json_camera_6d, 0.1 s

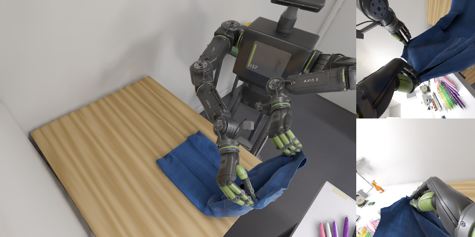R 199 226 613, 59 80 -11, -71 44 -55, 1, tips 16 37 125, 22 53 126, 9 53 126, -13 48 122, -28 49 109. L 375 106 732, 54 84 -5, 74 -45 50, 0, tips 16 -43 123, 21 -58 126, 4 -56 126, -12 -49 121, -28 -51 109. Base. Camera 875, 6 -67 -74
{"right": {"position": [0.199, 0.226, 0.613], "rotation": [0.393, -0.400, -0.828, -0.708, 0.442, -0.551], "gripper": 0.001, "thumb": [0.016, 0.037, 0.125], "index": [0.022, 0.053, 0.126], "middle": [0.009, 0.053, 0.126], "ring": [-0.013, 0.048, 0.122], "little": [-0.028, 0.049, 0.109]}, "left": {"position": [0.375, 0.106, 0.732], "rotation": [-0.401, 0.304, 0.864, 0.742, -0.445, 0.501], "gripper": 0.000, "thumb": [0.016, -0.043, 0.123], "index": [0.021, -0.058, 0.126], "middle": [0.004, -0.056, 0.126], "ring": [-0.012, -0.049, 0.121], "little": [-0.028, -0.051, 0.109]}, "base": [0.000, 0.000, 0.000]}

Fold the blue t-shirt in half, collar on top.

{"right": {"position": [0.204, 0.247, 0.624], "rotation": [0.401, -0.414, -0.817, -0.703, 0.432, -0.564], "gripper": 0.000, "thumb": [0.021, 0.081, 0.099], "index": [0.018, 0.027, 0.114], "middle": [0.005, 0.040, 0.119], "ring": [-0.012, 0.047, 0.122], "little": [-0.028, 0.049, 0.109]}, "left": {"position": [0.381, 0.129, 0.744], "rotation": [-0.402, 0.305, 0.863, 0.742, -0.444, 0.502], "gripper": 0.000, "thumb": [0.021, -0.077, 0.102], "index": [0.019, -0.034, 0.115], "middle": [0.005, -0.042, 0.119], "ring": [-0.012, -0.049, 0.121], "little": [-0.028, -0.051, 0.109]}, "base": [0.000, 0.000, 0.000]}
